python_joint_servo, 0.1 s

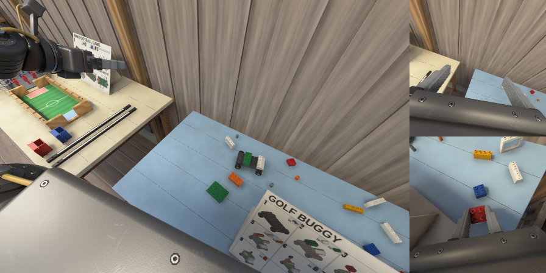R joints 35 92 -98 106 8 6 -118, 341 -519 67, 55 35 -76, 54 -84 0, 30. L joints 52 113 -31 142 -44 -13 -48, 425 474 492, 88 -3 -48, -3 -100 2, 110. Torso joints 767. Base. Camera 120 31 718, 58 25 -77, 40 -92 0
right.servo_j([0.614, 1.599, -1.715, 1.850, 0.146, 0.113, -2.066])
right.gripper.move(0.030)
left.servo_j([0.902, 1.974, -0.546, 2.486, -0.767, -0.228, -0.839])
left.gripper.move(0.110)
torso.move(0.767)
base.move(0.000, 0.000, 0.000)

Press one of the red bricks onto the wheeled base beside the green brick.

right.servo_j([0.697, 1.527, -1.609, 1.859, -0.084, 0.110, -2.127])
right.gripper.move(0.000)
left.servo_j([0.905, 1.975, -0.551, 2.485, -0.765, -0.227, -0.841])
